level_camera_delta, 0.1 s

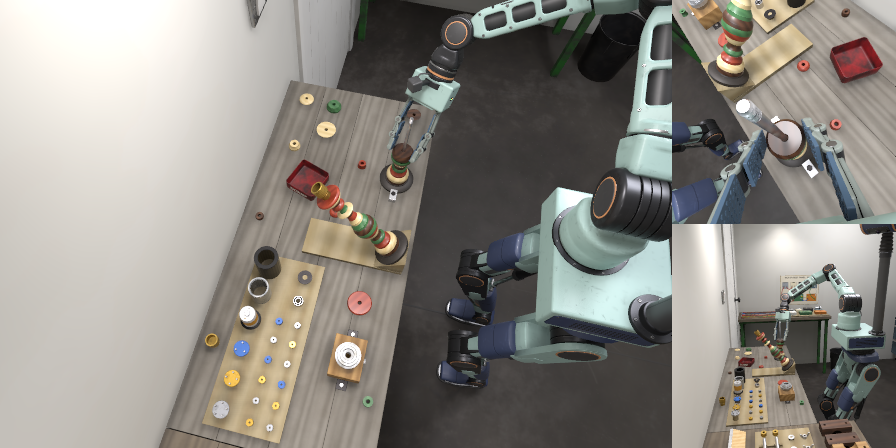R 179 930 641, -31 85 -43, -81 1 59, 51. Base. Camera 1077, 1 91 42, 100 -1 0

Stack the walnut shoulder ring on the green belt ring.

R500504500500500500513 B500500500
